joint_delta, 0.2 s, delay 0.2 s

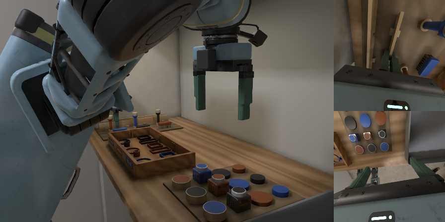R joints 50 113 8 128 125 -96 38, 313 -389 261, 0 0 -100, 0 -100 0, 110. L joints 124 86 -99 104 -91 84 11, 425 518 36, 0 0 -100, -12 -99 0, 5. Torso joints 350. Base. Camera -34 -759 358, 51 84 -19, 85 -52 -4

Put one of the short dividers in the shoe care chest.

R501499499500500500500500 L524503536511516558508495 B500500500
